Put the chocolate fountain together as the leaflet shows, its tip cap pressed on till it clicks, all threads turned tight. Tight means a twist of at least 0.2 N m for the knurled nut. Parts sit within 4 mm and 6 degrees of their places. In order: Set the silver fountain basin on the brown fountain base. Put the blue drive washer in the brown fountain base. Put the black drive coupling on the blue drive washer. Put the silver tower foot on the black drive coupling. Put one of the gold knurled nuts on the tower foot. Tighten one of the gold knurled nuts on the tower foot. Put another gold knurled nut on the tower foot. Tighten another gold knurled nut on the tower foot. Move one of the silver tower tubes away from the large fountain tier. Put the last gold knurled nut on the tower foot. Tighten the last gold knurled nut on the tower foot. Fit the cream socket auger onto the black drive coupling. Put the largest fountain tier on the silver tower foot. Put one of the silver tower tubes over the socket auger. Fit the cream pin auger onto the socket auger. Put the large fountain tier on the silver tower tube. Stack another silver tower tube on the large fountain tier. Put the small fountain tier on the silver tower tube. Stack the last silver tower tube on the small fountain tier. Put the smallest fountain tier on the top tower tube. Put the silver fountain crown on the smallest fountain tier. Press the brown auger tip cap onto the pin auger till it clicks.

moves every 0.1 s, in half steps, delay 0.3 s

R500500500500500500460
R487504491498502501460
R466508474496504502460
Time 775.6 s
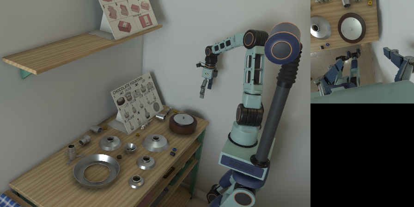C530 R593712657500600499546500589138e625600587

R442514454495506502460
R421518437494510505460
R411522430494510505460
R407522426492510506460
R408522427492510506460
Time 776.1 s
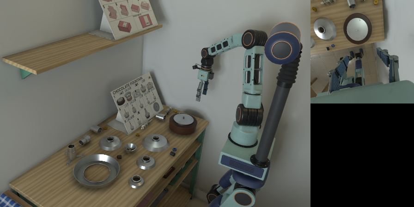C530 R581715648498600496551505586088e622600586

R408522427492512506461
R405524426490512507500
R407524426490510507500
R408526427493510508500e472512517
R408526427493512508500
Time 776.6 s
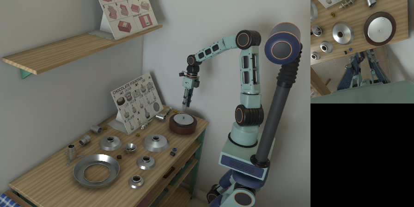C530 R556721628493599489559513580019e614601587

R408528427493512508500
R408530427493510508500
R408534427493510510500
R409536429493512510500
R409538429492512510500
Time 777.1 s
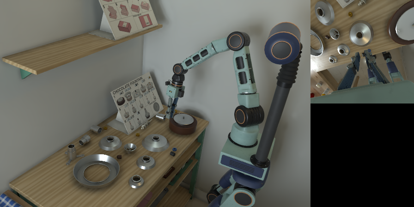C530 R531729608486598483566522572020e603606591

R409540429492512510500
R412540432493512508500
R412540432495512509500
R410542431495510509500
R412542432493510510500
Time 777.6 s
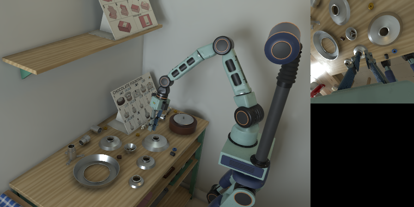C530 R506739589477595479572531562020e586614593

R411542433494512511500
R410542433496512511500
R416542435495510509500
R424544442495510509500
R445546461497508508500
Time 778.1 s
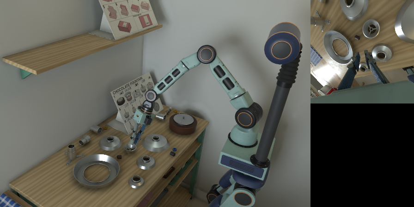C530 R482751570468592477575539553020e567626588

R472546482
R489534496
R496514502
R501502502
hold
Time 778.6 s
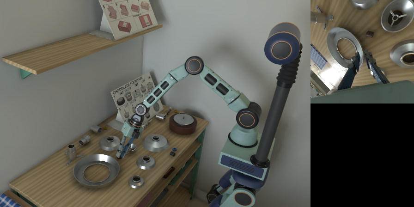C530 R469762560464590476576544548020e557636584

hold
hold
R489516496
R481532491501502502500
R480540489
R484534490
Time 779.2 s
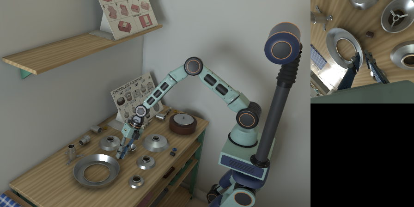C530 R469763560463590476576544548020e555638584

R488530492
R489526494
R494516496
hold
R500500500
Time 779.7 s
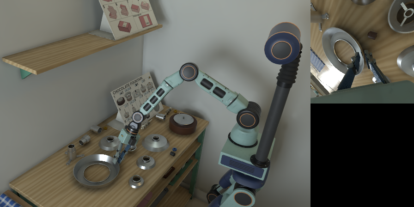C530 R465772558462590477576544547020e550645583

hold
R500500500500500500481
R500500500
hold
hold
hold
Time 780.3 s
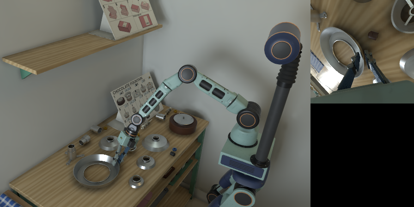C530 R464774557462590477576544548015e549646582

hold
R500500500498500501500
hold
hold
R504474505
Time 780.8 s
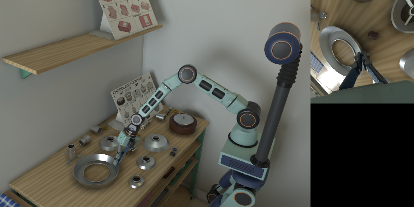C530 R464774557463590477576544548003e549646581

R517452512498504501500
R544446535499510503500
R577460555499514503500
R592466568496518502500
R596468571498518501500
R597468570498518501500
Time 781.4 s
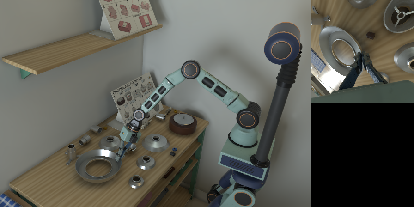C530 R469767561462590479578543545003e554638583

R597470570498518501500
R597470570498518501500
R597470570498518501500
R597470570498520501500
R598472572498520501500
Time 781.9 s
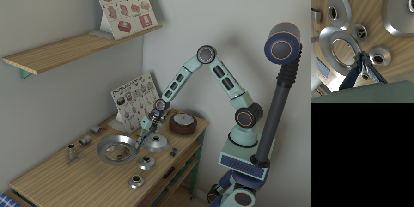C530 R498758581458589486585545529003e579621596

R598474572501518502500
R596476571501518502500
R598480572498518501500
R598484572498520501500
R598486572501520502500
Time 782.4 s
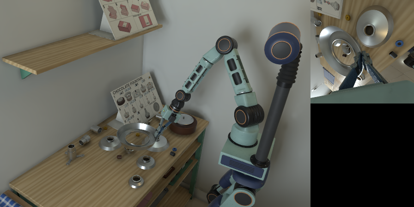C530 R524750600456589494588545514003e604612603

R597488570501520502500
R598490572499518503500
R598492572501518502500
R598492572501520502500
R598492572501520502500e589510488
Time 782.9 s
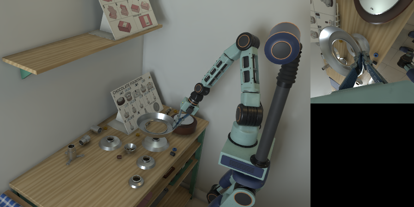C530 R552746620455589502589545497003e631610604

R598492572501520502500
R600492571501520502500
R593496566501518502500
R581504558501516502500
R553522540503512501500
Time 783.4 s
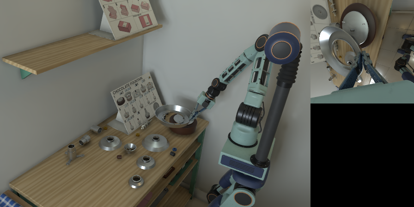C530 R579744639456589509587545481003e653611599

R523536518
R504528505
hold
hold
R500498500502500504500
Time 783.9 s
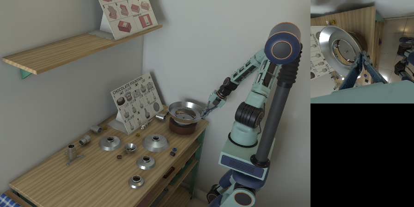C530 R594750650457589514585545472003e659616602

R500498500
hold
hold
R500498500502500504500
R497498499
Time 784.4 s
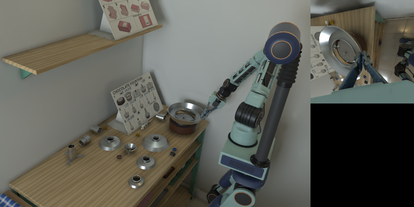C530 R594750650457589514585545473003e659616602

R493500499501500502500
R489500500502500499500
R487500501
R490506498
R496518500501500502500
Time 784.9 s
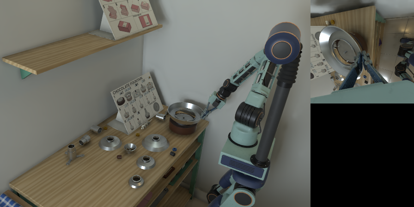C530 R593750650457589515585545473003e659616602

R500520500
R500510500
hold
hold
hold
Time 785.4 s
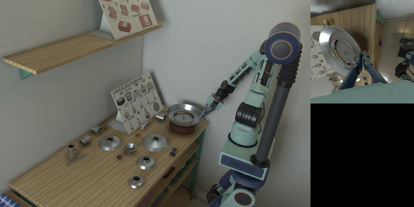C530 R591754650458590515586544473003e656618606

hold
R500500500503500501500
R500504500502500499500
R500506500
R498506501
R500508500
R500508500
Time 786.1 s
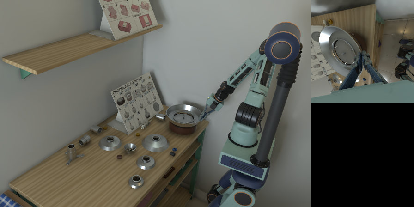C530 R591754650460590515586543473003e654617606

R500508500
R500508500
R499508498
R500508500
R500508500
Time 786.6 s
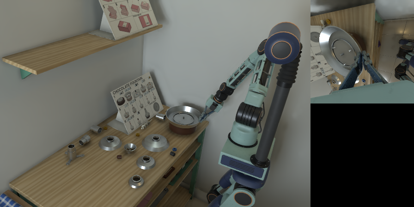C530 R591757650460590515586543473003e654619609

R500506500
R500498500
hold
R500498500501500502500
hold
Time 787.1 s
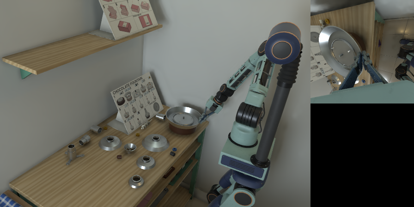C530 R591758650459590515586544473003e655620609

hold
hold
R498500501500500500514
hold
hold
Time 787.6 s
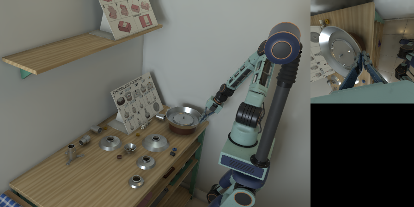C530 R591758650459590515586543473003e655620609

hold
hold
hold
R511476495500500500524
R518452485499498498500
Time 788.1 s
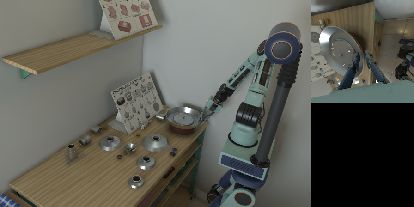C530 R591758650459590515586543473020e655620610

R491454460499488492500
R456472436496478486500
R430488422494472483500
R419496414495468480500
R417502413497468479500
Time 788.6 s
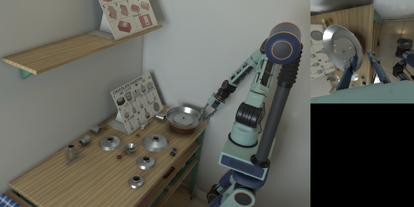C530 R591750644462592512589540478044e648611601

R418504414497468479500
R418508416498468481500e394492480
R423516421501470482500e400502482
R429530425503470481500e392514485
R434542431503470481500
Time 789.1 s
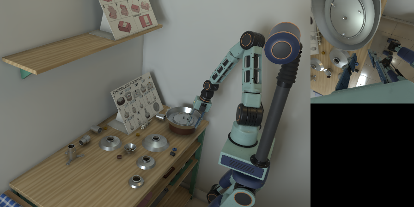C530 R569750622478598500598522504044e617605596

R441556437503470481500
R447566445504474485500
R463566462504480489500
R479558479502488495500
R492538493
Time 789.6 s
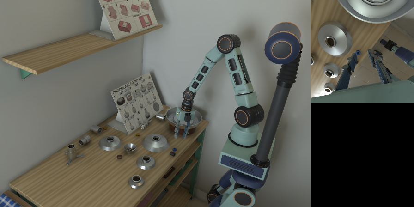C530 R552761603496600499595504531044e586613592

R499518498
hold
R500498500500500500500
hold
R500500500
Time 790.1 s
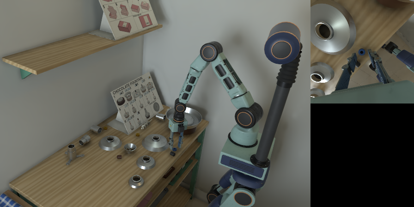C530 R548772599500600500592500538044e576620592

R500502500
R498508501
R499510503
R499510503
R498510501
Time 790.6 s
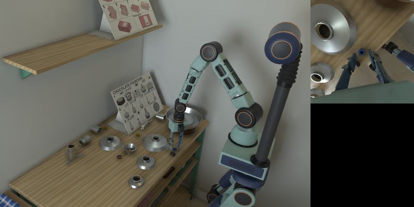C530 R548773599500600500592500538044e576620592

R498510501
R498508501
R500506500
R500506500
R502506499
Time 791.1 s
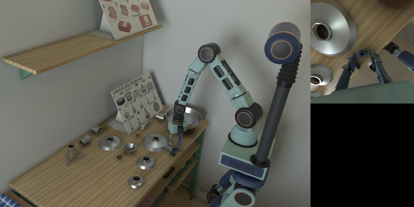C530 R547776600500600500592500538044e574622593

R500506500
R500506500
R500500500
hold
hold
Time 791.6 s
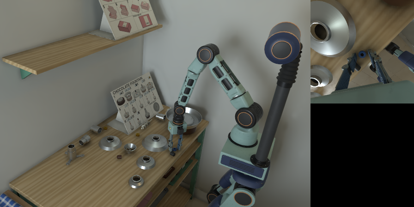C530 R547777600500600500592500538044e573623593

hold
hold
hold
R500500500500500500470
hold
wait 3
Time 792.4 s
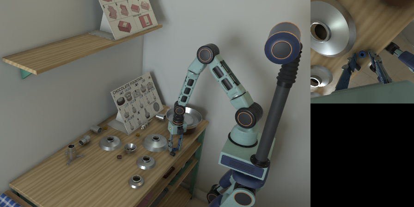C530 R547777600500600500592500538042e573623593

hold
hold
hold
R500480500
R500458500
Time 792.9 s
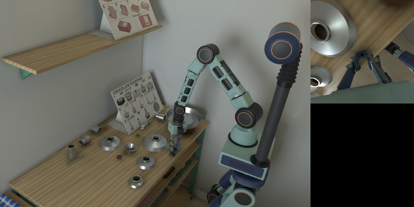C530 R547777600500600500592500538024e573623593

R502444499
R500440500
R500448500
R502462499
R500480500
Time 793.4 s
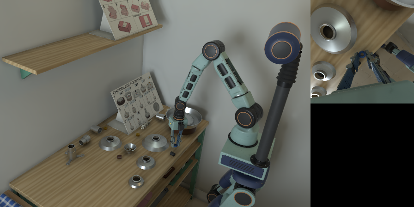C530 R547766600500600500592500538024e581615590

hold
hold
hold
B501500499
B509499492
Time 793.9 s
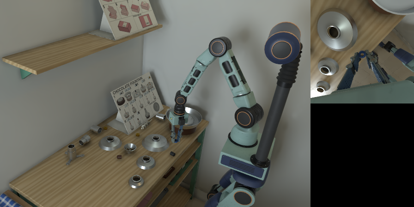C530 R547761600500600500592500538024e585612589

B523496480
B532494472
B530495474
B517498486
hold
hold
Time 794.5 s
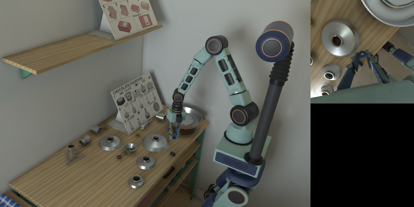C530 R543761609500600500594500533024e581612596

hold
hold
R500500500
hold
hold
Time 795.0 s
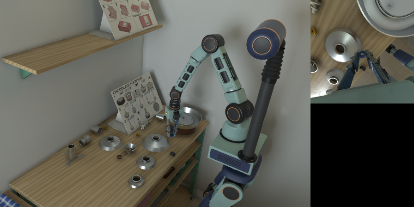C530 R541761614500600500595500531024e578612600

R500476500
R502448504
R511428519
R520428541500498500500
R532450571499496498500
R542480593499496498500
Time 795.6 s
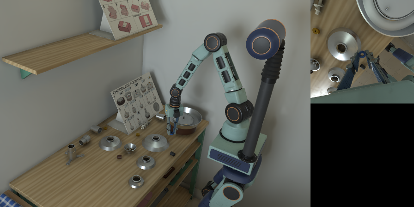C530 R542753614500600500595500531024e586607597

R548498606500496500500
R550500605500496500500
R549500603500496500500
R548502601502496499500e530522547
R543504591502496499500
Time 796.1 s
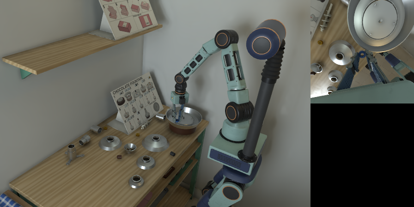C530 R551745633500600500594500534024e595606601

R535510572502496499500
R520526541
R506538515
R498526501
R499508498
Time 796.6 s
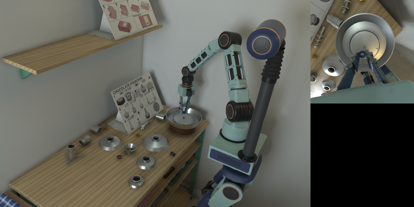C530 R563746659501600499593500538024e602613615

hold
hold
hold
R502502499
R504506500
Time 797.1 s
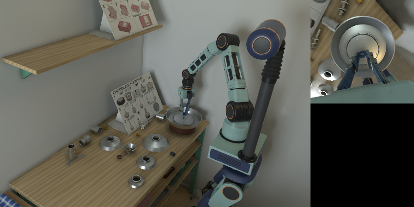C530 R564751660501600500593499538024e601614616

R504510500
R503510501
R500510500
R498510501
R498510501
R500510500
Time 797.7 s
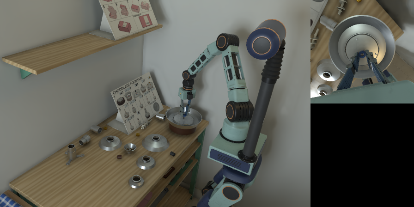C530 R564753660501600500593499538024e601615617

R500510500
R500510500
R500510500
R502512499
R502510499
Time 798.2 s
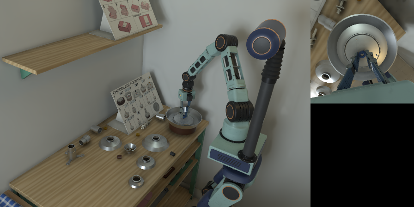C530 R564756660501600500593499538024e600617619

R500510500
R500510500
R500510500
R500508500
R500500500
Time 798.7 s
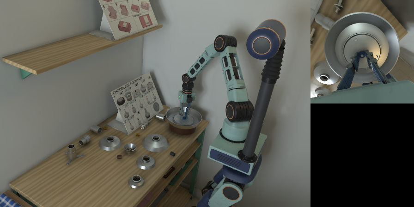C530 R564758660501600500593499538024e599618620

hold
hold
hold
hold
hold
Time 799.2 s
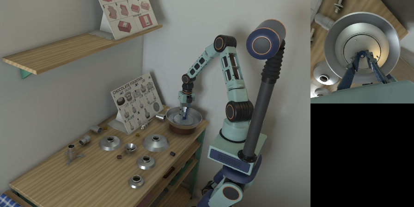C530 R564759660501600500593499538024e599618620

R500500500499500498520
hold
hold
hold
hold
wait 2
